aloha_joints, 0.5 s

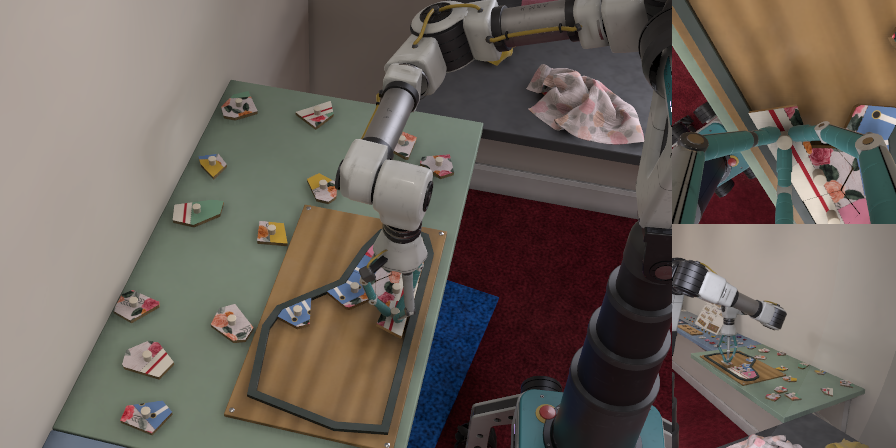R joints 68 16 -87 95 -112 89 -38, 414 78 47, 0 0 -100, 44 -90 0, 9, tips 0 -10 199, 10 6 200, -10 6 200. Torso joints 413. Base. Camera 378 1156 1420, 9 -67 -73, -99 -13 1
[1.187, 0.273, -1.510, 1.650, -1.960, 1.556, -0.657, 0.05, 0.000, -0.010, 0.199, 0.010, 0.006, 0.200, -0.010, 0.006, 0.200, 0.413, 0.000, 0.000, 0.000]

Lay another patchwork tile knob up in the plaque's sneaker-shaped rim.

[1.171, 0.272, -1.523, 1.641, -1.977, 1.537, -0.660, 0.00, 0.000, -0.004, 0.198, 0.003, 0.001, 0.197, -0.002, 0.001, 0.197, 0.413, 0.000, 0.000, 0.000]
